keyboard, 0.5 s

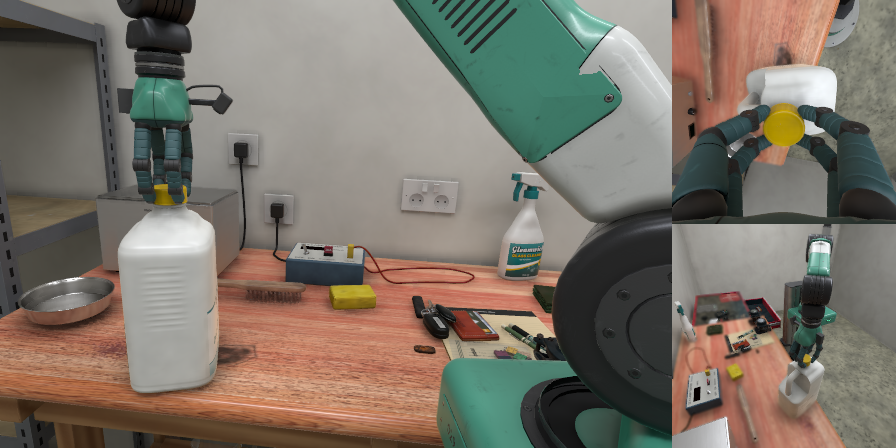R -231 113 560, -1 100 1, 17 1 -98, 29, tips 20 -22 146, 18 23 145, -18 20 146, -18 -20 146. Camera 381, 1 26 97, 100 -4 0

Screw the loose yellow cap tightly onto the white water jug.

> f5 e56 x15 thumb 0 2 -2 index 0 -3 -3 middle 0 -4 -3 ring 0 2 -3
